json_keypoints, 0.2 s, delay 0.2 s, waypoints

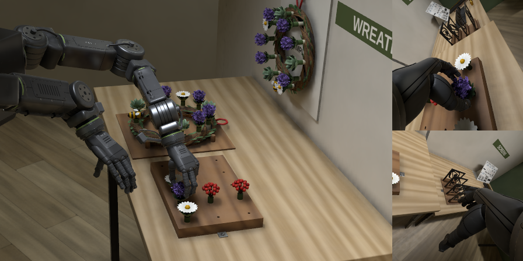R 499 -33 207, -1 0 -100, 100 -7 -1, 81, tips 13 -10 103, 18 89 104, 3 90 105, -11 90 102, -24 88 86. L 535 230 56, 0 0 -100, -91 42 0, 50, tips 12 -9 104, 20 -73 106, 5 -70 105, -8 -34 55, -18 -33 50. Base. Camera 1197 -1110 957, -38 82 -44, 90 43 3
{"right": {"points": [499.4, -32.7, 327.4, 448.6, -29.5, 207.6, 548.9, -36.7, 207.1], "thumb": [12.5, -10.4, 103.3], "index": [17.7, 89.0, 104.3], "middle": [3.3, 89.6, 105.3], "ring": [-10.5, 89.9, 102.2], "little": [-23.7, 87.8, 85.8]}, "left": {"points": [535.6, 230.5, 176.4, 503.3, 244.8, 56.4, 567.0, 215.1, 56.3], "thumb": [12.3, -8.7, 104.3], "index": [19.6, -73.0, 105.6], "middle": [5.3, -70.1, 105.5], "ring": [-8.1, -33.9, 55.1], "little": [-18.1, -32.5, 50.2]}, "base": [0.0, 0.0, 0.000]}

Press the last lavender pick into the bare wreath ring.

{"right": {"points": [499.2, -33.3, 327.5, 448.4, -29.6, 207.8, 548.8, -36.5, 207.3]}, "left": {"points": [535.6, 230.6, 186.4, 505.5, 243.8, 66.4, 564.9, 216.1, 66.4], "thumb": [12.4, -9.2, 104.4], "index": [19.6, -66.1, 105.6], "middle": [5.4, -68.0, 105.4], "ring": [-8.1, -33.9, 55.2], "little": [-17.8, -33.0, 49.8]}, "base": [-0.1, 0.3, 0.000]}
